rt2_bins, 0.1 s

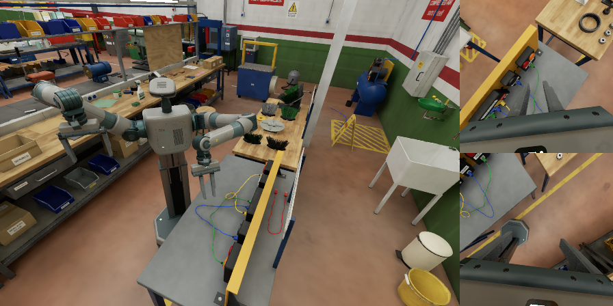R 455 -382 631, 0 0 -100, 0 -100 0, 128. L 691 78 448, 37 0 -93, 0 -100 0, 36. Base. Camera 1347 -127 1210, -73 34 -59, 38 92 5

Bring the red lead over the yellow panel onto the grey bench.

0 128 128 128 128 128 128 0 124 134 128 128 128 128 176 128 128 128
